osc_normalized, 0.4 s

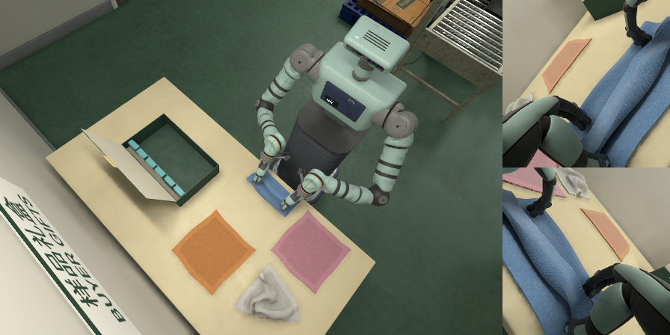R 473 -87 20, -4 -1 -100, 99 11 -4, 43, tips 12 12 105, 18 67 105, 3 68 105. L 488 90 20, -6 2 -100, -98 21 7, 46, tips 13 -9 104, 18 -69 105, 4 -68 105. Base. Camera 949 142 1257, -35 -22 -91, -65 75 7

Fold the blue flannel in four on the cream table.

[-0.031, -0.002, 0.000, 0.005, -0.014, 0.000, -0.58, 0.000, -0.042, 0.000, 0.000, 0.058, 0.001, 0.000, 0.052, 0.000, 0.000, 0.000, 0.000, 0.000, 0.000, 0.000, -0.19, 0.000, 0.000, 0.000, -0.005, -0.007, 0.000, 0.003, -0.007, -0.001, 0.000, 0.000, 0.000]
